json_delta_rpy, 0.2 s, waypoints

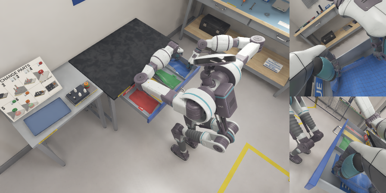R 409 -349 771, 1 1 -100, 0 100 1, 0, tips 19 52 153, 30 61 154, 5 61 154. L 574 -353 775, 0 -1 -100, -1 100 -1, 0, tips 25 -57 152, 30 -75 152, 6 -61 155. Base. Camera -5 928 2158, 31 -44 -84, -75 -66 7

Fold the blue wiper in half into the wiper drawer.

{"right": {"position": {"x": 0.7, "y": 2.1, "z": 9.0}, "thumb": {"thumb_x": 5.8, "thumb_y": 30.5, "thumb_z": -13.2}, "index": {"index_x": -1.7, "index_y": -19.8, "index_z": -9.0}, "middle": {"middle_x": 1.4, "middle_y": -9.6, "middle_z": -5.1}}, "left": {"position": {"x": 0.8, "y": 2.1, "z": 7.0}, "thumb": {"thumb_x": -0.3, "thumb_y": -25.7, "thumb_z": -12.4}, "index": {"index_x": -0.7, "index_y": 11.5, "index_z": -3.9}, "middle": {"middle_x": 0.5, "middle_y": 9.8, "middle_z": -4.9}}}
